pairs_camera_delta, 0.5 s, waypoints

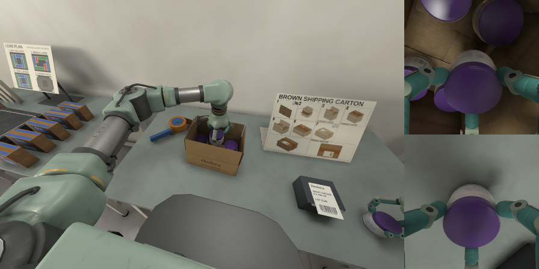R 626 295 453, 1 70 71, -99 -8 9, 64, tips 0 -40 146, 34 20 146, -34 20 146. L 72 -3 647, 4 60 80, -68 -57 46, 59, tips 0 40 146, 32 -18 146, -32 -18 146. Base. Head 14 45. Camera 591, 0 -70 -71

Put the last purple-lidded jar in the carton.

R: position x=+0 y=+1 z=+1 rotation rx=+0.1 ry=-0.8 rz=-0.2 grip=-20 thumb thumb_x=+0 thumb_y=+16 thumb_z=-4 index index_x=-21 index_y=-12 index_z=-6 middle middle_x=+20 middle_y=-12 middle_z=-6 | L: position x=+2 y=+36 z=+48 rotation rx=+0.3 ry=+0.1 rz=+0.0 grip=-16 thumb thumb_x=+0 thumb_y=-10 thumb_z=-2 index index_x=-10 index_y=+7 index_z=-3 middle middle_x=+10 middle_y=+6 middle_z=-3 | base forward=-1 left=+0 turn_left=+0.0
